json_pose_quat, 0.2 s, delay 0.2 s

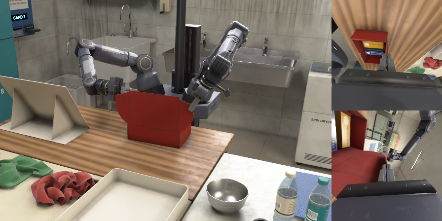R 503 -19 226, -5 100 1, -38 -3 92, 2. L 534 273 204, 2 -48 -88, 100 5 0, 2. Base. Camera 1903 727 751, -86 -36 -36, -39 92 2
{"right": {"position": [0.503, -0.019, 0.226], "rotation": [0.123, -0.155, 0.686, 0.700], "gripper": 0.002}, "left": {"position": [0.534, 0.273, 0.204], "rotation": [0.180, 0.669, 0.701, -0.171], "gripper": 0.002}, "base": [0.000, 0.000, 0.000]}

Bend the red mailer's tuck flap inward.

{"right": {"position": [0.517, -0.018, 0.205], "rotation": [0.297, -0.330, 0.625, 0.642], "gripper": 0.000}, "left": {"rotation": [0.179, 0.668, 0.701, -0.172], "gripper": 0.000}}
